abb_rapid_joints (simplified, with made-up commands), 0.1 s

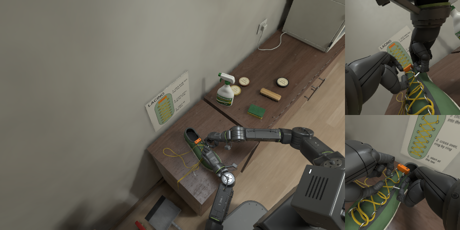R joints 38 33 -58 97 39 -42 46, 541 -29 88, 0 45 -89, 95 27 13, 0, tips 15 32 90, 16 44 92, 6 37 57, -8 35 50, -18 34 45. L joints 16 18 -59 103 -58 -58 85, 521 7 113, 75 -8 -66, -66 -2 -75, 5, tips 14 -27 90, 15 -52 92, 5 -37 62, -8 -34 55, -18 -33 50. Torso joints 779. Base. Camera 193 322 1295, 46 -22 -86, -59 -80 -10
T_ROB_R: MoveAbsJ [37.9,33.0,-58.0,97.1,39.1,-42.3,45.8], v10, fine, tool0;
T_ROB_R: g_MoveTo 0.0;
T_ROB_R: Set_thumb [14.7,31.9,90.2];
T_ROB_R: Set_index [15.8,43.5,92.1];
T_ROB_R: Set_middle [5.6,37.0,56.6];
T_ROB_R: Set_ring [-7.9,35.0,50.4];
T_ROB_R: Set_little [-17.7,33.5,45.4];
T_ROB_L: MoveAbsJ [16.0,17.6,-58.7,102.7,-58.5,-57.7,84.6], v10, fine, tool0;
T_ROB_L: g_MoveTo 5.2;
T_ROB_L: Set_thumb [14.3,-26.6,90.3];
T_ROB_L: Set_index [14.8,-52.0,91.8];
T_ROB_L: Set_middle [5.4,-36.8,62.1];
T_ROB_L: Set_ring [-7.9,-33.9,55.3];
T_ROB_L: Set_little [-18.0,-32.9,49.7];
Set_torso [778.9];
Set_base [0.0,0.0,0.0];

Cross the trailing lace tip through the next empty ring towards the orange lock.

T_ROB_R: MoveAbsJ [39.5,33.3,-58.8,97.1,39.4,-44.4,45.0], v80, fine, tool0;
T_ROB_R: Set_thumb [14.9,34.0,89.1];
T_ROB_R: Set_index [16.0,40.9,90.7];
T_ROB_R: Set_middle [5.6,37.1,56.9];
T_ROB_R: Set_ring [-8.1,34.4,49.9];
T_ROB_R: Set_little [-17.4,33.3,45.2];
T_ROB_L: MoveAbsJ [16.0,17.6,-58.7,102.7,-58.6,-57.7,84.6], v10, fine, tool0;
T_ROB_L: g_MoveTo 4.9;
T_ROB_L: Set_thumb [14.4,-27.0,90.4];
T_ROB_L: Set_index [15.3,-51.9,92.0];
T_ROB_L: Set_middle [5.4,-36.8,61.6];
T_ROB_L: Set_ring [-7.9,-34.0,55.3];
T_ROB_L: Set_little [-17.9,-32.9,49.8];
Set_base [0.0,0.1,0.0];
